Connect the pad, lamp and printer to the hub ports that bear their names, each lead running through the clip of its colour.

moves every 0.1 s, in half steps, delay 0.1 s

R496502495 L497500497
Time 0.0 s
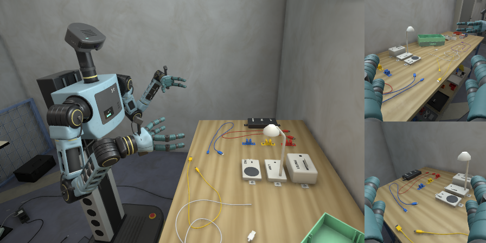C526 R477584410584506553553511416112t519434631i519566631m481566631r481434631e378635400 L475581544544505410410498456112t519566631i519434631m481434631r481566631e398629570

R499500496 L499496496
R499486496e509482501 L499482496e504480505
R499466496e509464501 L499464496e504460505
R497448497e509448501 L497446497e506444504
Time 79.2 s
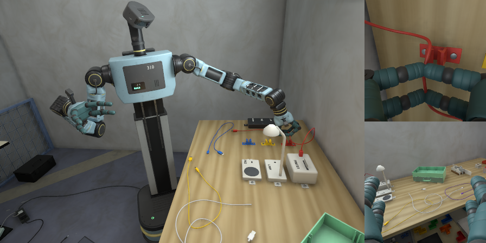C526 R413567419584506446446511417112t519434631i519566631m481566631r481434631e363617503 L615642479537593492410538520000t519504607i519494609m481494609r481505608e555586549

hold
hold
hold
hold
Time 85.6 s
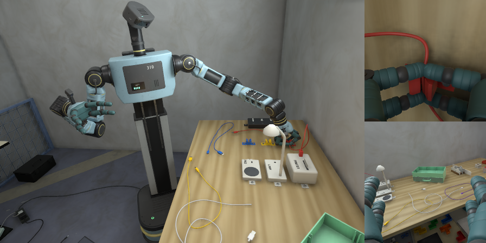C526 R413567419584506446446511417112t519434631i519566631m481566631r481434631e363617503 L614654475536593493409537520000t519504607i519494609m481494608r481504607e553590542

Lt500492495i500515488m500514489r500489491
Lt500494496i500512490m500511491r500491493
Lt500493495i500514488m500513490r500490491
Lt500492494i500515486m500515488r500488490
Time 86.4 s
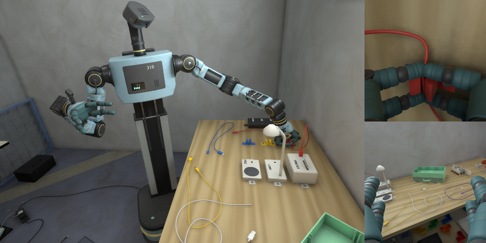C526 R413567419584506446446511417112t519434631i519566631m481566631r481434631e363617503 L614654475537593493409538519000t519504607i519494610m481494609r481505608e553590543

hold
hold
hold
hold
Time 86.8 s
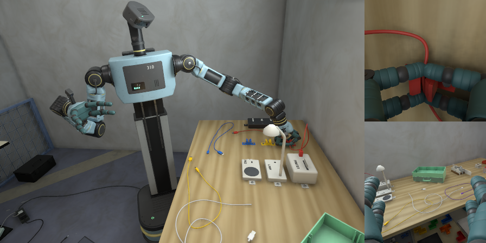C526 R413567419584506446446511417112t519434631i519566631m481566631r481434631e363617503 L614654475537593493409538519000t519505607i519494610m481494609r481505608e553590543

L499500503
L499502503
L497502503
L495502504
L493502503
L493500503
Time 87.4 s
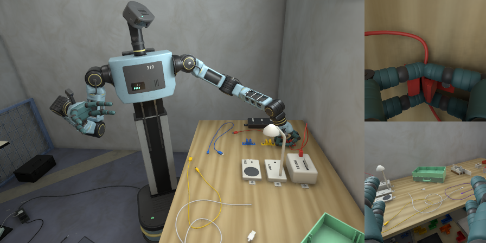C526 R413567419584506446446511417112t519434631i519566631m481566631r481434631e363617503 L614654475537593493409538519000t519505607i519494610m481494609r481505608e553590543

hold
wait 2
L495496504t500492493i500516485m500515486r500487488
L495494504t500499497i500506492m500506493r500496494
L495492504t500509501i500494498m500494499r500508500
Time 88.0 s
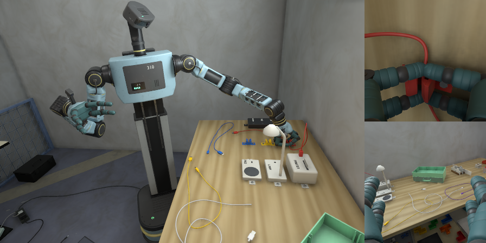C526 R413567419584506446446511417112t519434631i519566631m481566631r481434631e363617503 L613654475537593493409537519000t519505607i519494610m481494609r481505608e553590543

L495490504t500511501i500489499m500490500r500512501
Lt500512502i500488500m500489501r500512502
Lt500508502i500489501
Lt500503501i500492501m500496501r500503501
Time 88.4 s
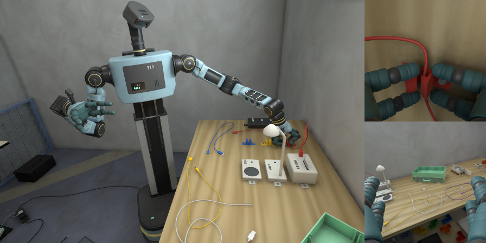C526 R413567419584506446446511417112t519434631i519566631m481566631r481434631e363617503 L612653475537593493409538520012t519515608i519487608m481487608r481514608e553590544

Lt500499500m500499500
hold
Lt500499500i500498500
Li500499500
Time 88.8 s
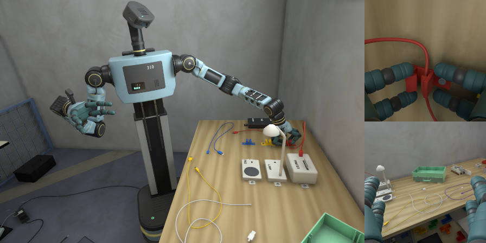C526 R413567419584506446446511417112t519434631i519566631m481566631r481434631e363617503 L612653475537593493409538520020t519517609i519480609m481483609r481517609e553590544

Lt500502500i500499500m500499500r500501500
L498496501
L496492501t500501500
L490482502i500500501
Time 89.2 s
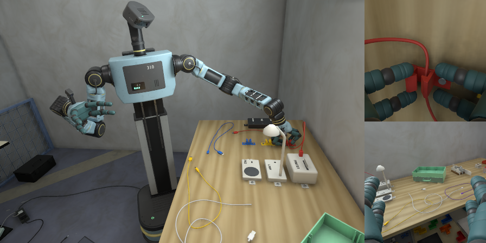C526 R413567419584506446446511417112t519434631i519566631m481566631r481434631e363617503 L612653475537593493409538520022t519518609i519480609m481482609r481517609e553590544

L484472502501500502500
L465462499506502504500i500501500
L446456494515504505500i500502500
L416458484525506507500
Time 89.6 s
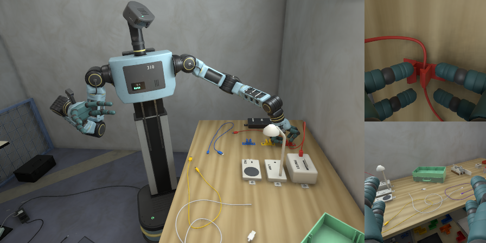C526 R413567419584506446446511417112t519434631i519566631m481566631r481434631e363617503 L609649475536593494409536521022t519518609i519480609m481482609r481518609e554589545

L392462477534506510500
L370472472536506509500
L360478472535506507500
L352482475530506505500
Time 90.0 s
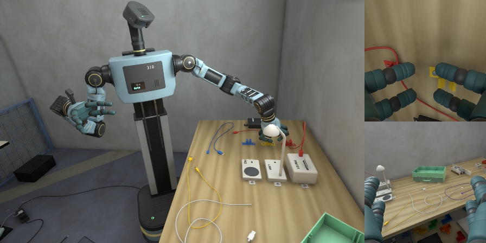C526 R413567419584506446446511417112t519434631i519566631m481566631r481434631e363617503 L592643472532594509409528530020t519518609i519482609m481482609r481518609e554589541

L349482479525506503500
L349484483519504499500e472530457
L348486486514504497500e480518461
L347488488509504494500e501490459
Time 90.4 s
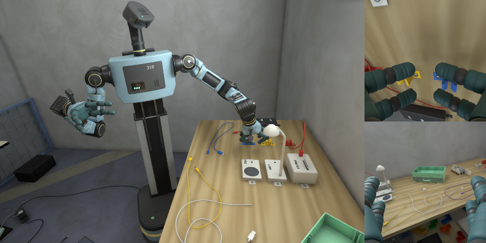C526 R413567419584506446446511417112t519434631i519566631m481566631r481434631e363617503 L570640468532593520410523536020t519518609i519482609m481482609r481518609e550594534

L345488491503504492500e517464452
L348488497499506492500e522450442
L347490501497506493500e515450431
L348492503493508494500e503454421
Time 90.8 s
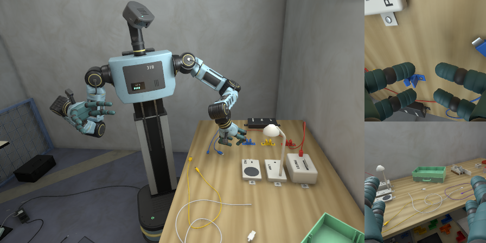C526 R413567419584506446446511417112t519434631i519566631m481566631r481434631e363617503 L542638466538590521413528540020t519518609i519482609m481482609r481518609e551591526

L348492503491508493500e488462412
L348492503489512494500e473470405
L348490503487514494500e458476401
L349490505486518497500e443482402
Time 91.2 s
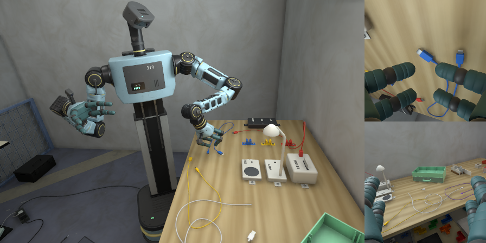C526 R412567419584506446446511417112t519434631i519566631m481566631r481434631e363617503 L517637466544589514417535543020t519518609i519482609m481482609r481518609e550584513

L349490505487522499500e431486405
L348492503487528505500e423478404
L348492503489532509500e417460402
L348492503491534515500e414440403
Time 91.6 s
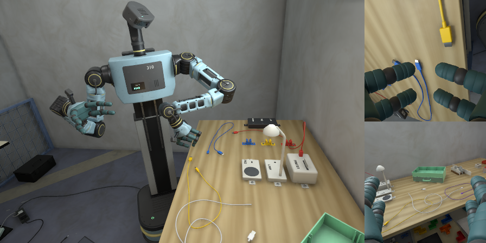C526 R412567419584506446446511417112t519434631i519566631m481566631r481434631e363617503 L492635466546589500423539551020t519518609i519482609m481482609r481518609e539582496

L350490502494538517500e408426410
L352492501499540524500e411436428
L353492499505544528500e420462450
L354492496512546534500e430490470
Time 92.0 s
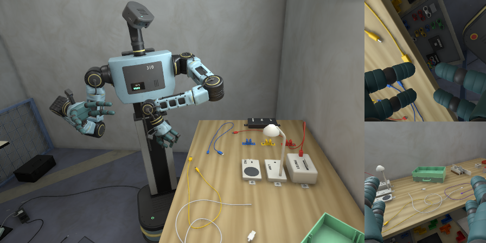C526 R412567419584506446446511417112t519434631i519566631m481566631r481434631e363617503 L466634466536593489433534566020t519518609i519482609m481482609r481518609e524571481

L354490492516548541500e439506482
L364490490521546541500e448512489
L379492488522540539500e454514493
L406494491519532531500
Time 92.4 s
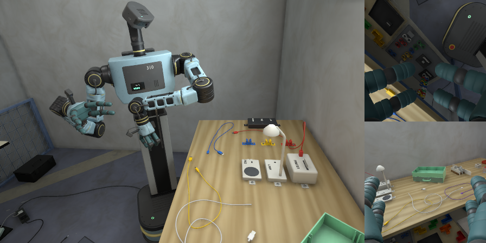C526 R412567419584506446446511417112t519434631i519566631m481566631r481434631e363617503 L442633465514599492448514584020t519518609i519482609m481482609r481518609e512571477

L431496493516522524500
L460496497509514516500
hold
hold
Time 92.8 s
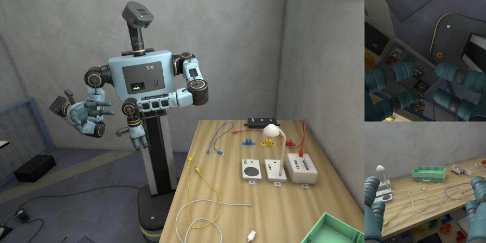C526 R412567419584506446446511417112t519434631i519566631m481566631r481434631e363617503 L431632464501600500458500591020t519518609i519482609m481482609r481518609e506573476

hold
hold
L501500502500500500500
B500500501
B501498507
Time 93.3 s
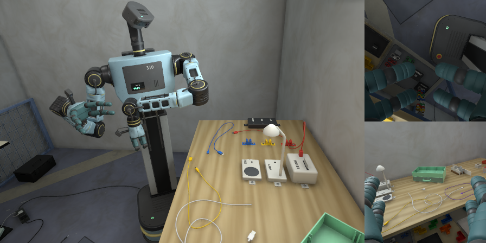C526 R412567419584506446446511417112t519434631i519566631m481566631r481434631e363617503 L430632464500600500459500591020t519518609i519482609m481482609r481518609e506573476

L501498502 B503496516
B506493528
B508490538
B510488548
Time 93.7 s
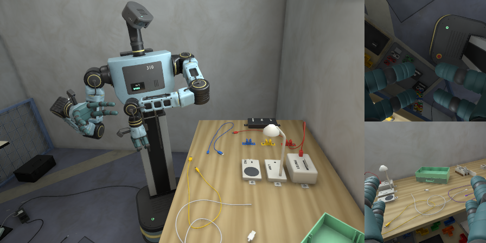C526 R416567417586506450449511415112t519434631i519566631m481566631r481434631e364617499 L433632462500600500455500589020t519518609i519482609m481482609r481518609e508573478

B512486556
B514484564
B516482571
B517481577
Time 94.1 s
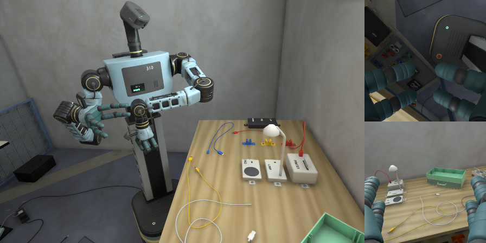C526 R435567408594506466465511407112t519434631i519566631m481566631r481434631e367617482 L442632456500600500440500580020t519518609i519482609m481482609r481518609e513573484

B518480581
B518480583
B518479584
B518479584
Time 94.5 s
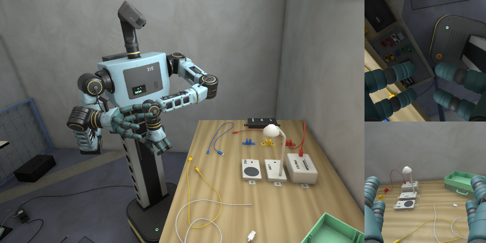C526 R460567402599506489488511401112t519434631i519566631m481566631r481434631e377617459 L457632451500600500423500564020t519518609i519482609m481482609r481518609e519573494

B518480583
B518481580
B517481576
B515482570
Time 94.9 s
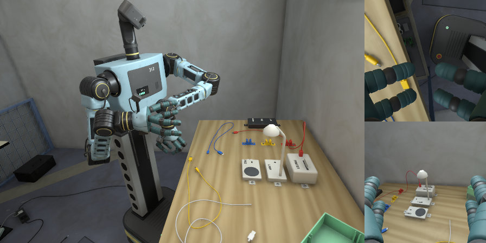C526 R487567403599506512511511401112t519434631i519566631m481566631r481434631e393617439 L472632449500600500410500544020t519518609i519482609m481482609r481518609e522573506

B513484563
B512487555
B510489546
B508491536
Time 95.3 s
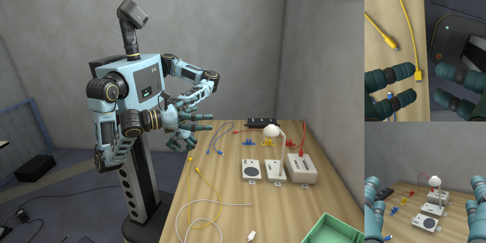C526 R504567406596506528527511404112t519434631i519566631m481566631r481434631e408617425 L482632450500600500404500529020t519518609i519482609m481482609r481518609e523573515

B505493526
B503496516
hold
hold
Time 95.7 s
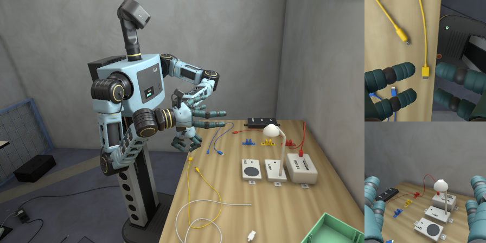C526 R513567410593506536535511407112t519434631i519566631m481566631r481434631e415617421 L488632451500600500402500521020t519518609i519482609m481482609r481518609e522573519

hold
hold
hold
E495500
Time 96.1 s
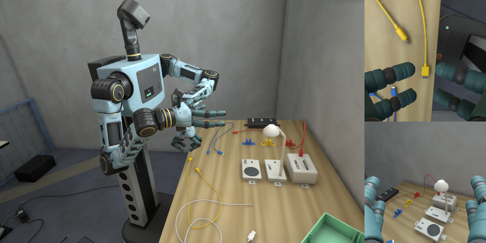C526 R513567410593506535535511407112t519434631i519566631m481566631r481434631e416617421 L487632451500600500402500521020t519518609i519482609m481482609r481518609e522573519

E474500
E442500
E407500
E384500
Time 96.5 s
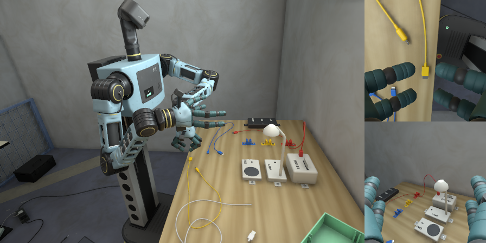C526 R513567410593506535535511407112t519434631i519566631m481566631r481434631e416617421 L487632451500600500402500521020t519518609i519482609m481482609r481518609e522573519

E379500
E394500
E427500
hold
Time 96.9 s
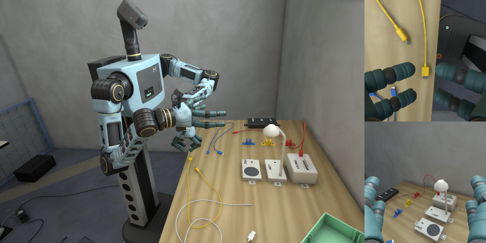C526 R513567410593506535535511407112t519434631i519566631m481566631r481434631e416617421 L487632451500600500402500521020t519518609i519482609m481482609r481518609e522573519

hold
hold
hold
hold
hold
